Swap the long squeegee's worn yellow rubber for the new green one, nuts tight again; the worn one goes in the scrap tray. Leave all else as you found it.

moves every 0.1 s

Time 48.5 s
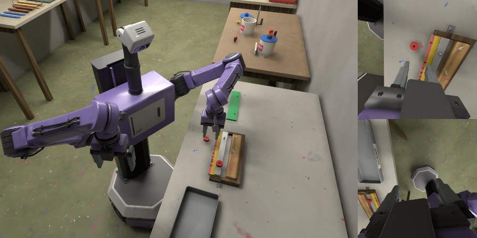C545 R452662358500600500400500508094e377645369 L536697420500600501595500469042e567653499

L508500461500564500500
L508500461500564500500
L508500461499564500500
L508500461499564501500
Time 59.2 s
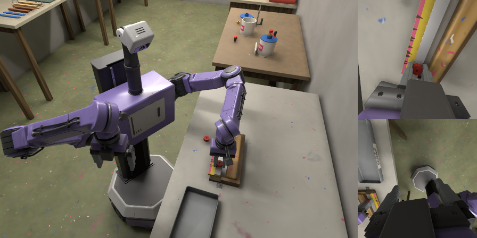C545 R452662358500600500400500508094e377645368 L543706391500600500600500497025e562655472

L500500499500425500500
L500500499500425500500
L500500499500424500500e503508498
L500500500500424500500
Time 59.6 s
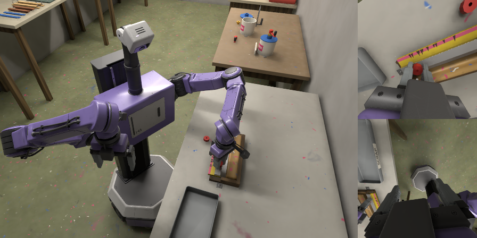C545 R452662358500600500400500508094e377645368 L543706391500600500569500572025e562657472

L501500500500424500500
L501500500500424500500
L501500500500424500500
L501500500500424500500
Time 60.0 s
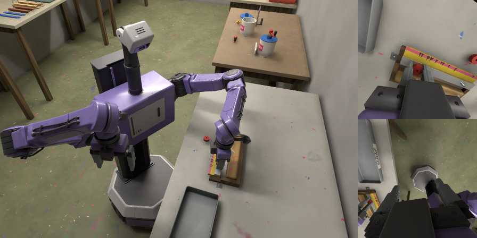C545 R451662358500600500400500508094e377645368 L543706390500600500493500600025e563659472

L501500500500424500500
L501500500500424500500
L501500500500424500500
L501500500500424500500
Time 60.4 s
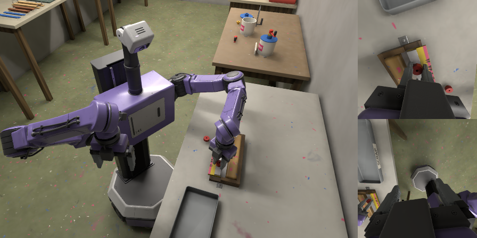C545 R451662358500600500400500508094e377645368 L543706390500600500421500561025e564661471

L501500500500424500500
L500500500500437500500
L500500500500459500500
hold
